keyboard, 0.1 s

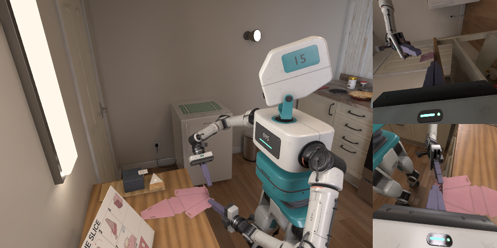R 77 780 1038, 24 71 -66, -94 0 -35, 0. L 78 844 967, -60 1 80, 1 100 -1, 1. Base. Camera 846, -2 38 92, 100 6 0

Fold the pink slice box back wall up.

R> a9 r6 w14 L> x1
